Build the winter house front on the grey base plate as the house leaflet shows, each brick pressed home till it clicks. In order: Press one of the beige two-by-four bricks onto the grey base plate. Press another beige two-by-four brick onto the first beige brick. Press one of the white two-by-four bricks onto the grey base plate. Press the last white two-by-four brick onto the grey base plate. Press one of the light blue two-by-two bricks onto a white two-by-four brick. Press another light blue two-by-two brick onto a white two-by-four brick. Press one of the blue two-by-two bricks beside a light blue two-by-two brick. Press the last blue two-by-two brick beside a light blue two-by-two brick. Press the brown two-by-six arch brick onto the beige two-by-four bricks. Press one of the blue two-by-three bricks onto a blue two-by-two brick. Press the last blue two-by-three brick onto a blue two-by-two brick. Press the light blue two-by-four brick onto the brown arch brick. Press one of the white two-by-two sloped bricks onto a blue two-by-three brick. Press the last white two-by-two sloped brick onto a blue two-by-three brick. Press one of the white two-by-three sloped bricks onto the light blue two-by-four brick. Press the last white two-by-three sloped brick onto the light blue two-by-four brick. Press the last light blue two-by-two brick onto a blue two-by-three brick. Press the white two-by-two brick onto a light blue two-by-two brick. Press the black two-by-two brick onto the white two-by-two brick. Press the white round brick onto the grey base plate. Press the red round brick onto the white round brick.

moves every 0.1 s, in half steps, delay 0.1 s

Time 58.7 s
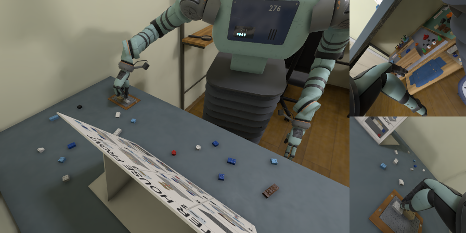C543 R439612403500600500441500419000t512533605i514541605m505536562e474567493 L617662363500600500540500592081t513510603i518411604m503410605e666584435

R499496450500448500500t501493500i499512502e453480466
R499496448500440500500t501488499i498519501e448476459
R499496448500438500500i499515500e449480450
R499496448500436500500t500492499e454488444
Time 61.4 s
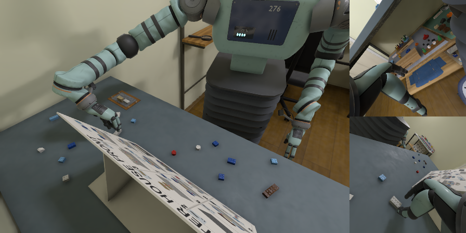C543 R439613357500600500593500464015t513520604i513559606m505536562e449565426 L617662362500600500540499592081t513510603i518411604m503410605e666584435

hold
hold
R507508507500504502500
R512520513500508502500
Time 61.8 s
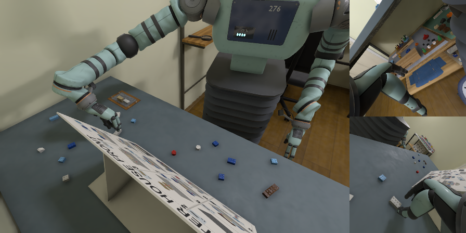C543 R439613357500600500593500463015t513520604i513559606m505536562e449565426 L617662362500600500540499592081t513510603i518411604m503410605e666584435

R510520511498506500500
R505516503
R502514502
R502508500
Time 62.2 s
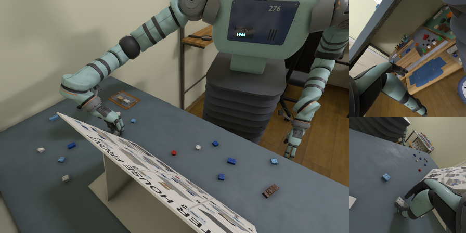C543 R440618359500600500592500460015t513520604i513559606m505536562e450568429 L617662363500600500540499592081t513510603i518411604m503410605e666584435

R502502500
hold
hold
Rt500505500i500494500
hold
